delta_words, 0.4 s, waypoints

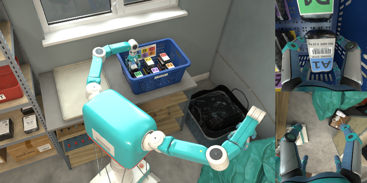R 573 1145 680, -1 100 0, 2 0 -100, 122, tips 0 -67 123, 67 0 123, 0 68 123, -67 0 123. L -43 1330 1476, -2 100 -3, -42 -4 -91, 99, tips 0 57 124, 53 0 123, 0 -55 123, -54 0 123. Base. Camera 1447, 0 75 67, 100 0 0

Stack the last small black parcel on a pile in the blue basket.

R right 0 open 1t500499501i501500500m500501500r499500500 L left 1 tipaway 0 open 3t500502500i502500500m500498500r498500500 B500500500
